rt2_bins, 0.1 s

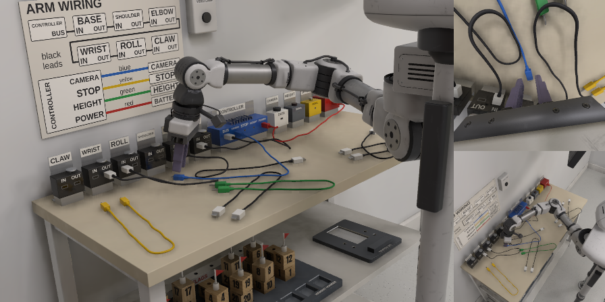R 731 213 40, 18 13 -98, -60 80 0, 25. Base. Camera -255 920 460, 72 -63 -31, -67 -74 -6

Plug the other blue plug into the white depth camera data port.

0 128 128 122 129 127 129 197 128 128 128
